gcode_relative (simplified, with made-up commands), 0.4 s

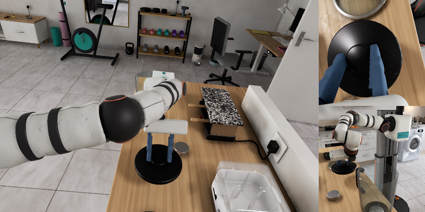R 240 -494 109, -61 -3 -80, -3 100 -1, 49. Camera -178 -482 587, 82 -4 -57, 3 -99 10

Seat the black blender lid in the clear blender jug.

G91 G1 X33.7 Y-14.4 Z64.7 A0.2 B0.0 C24.8 S39.5
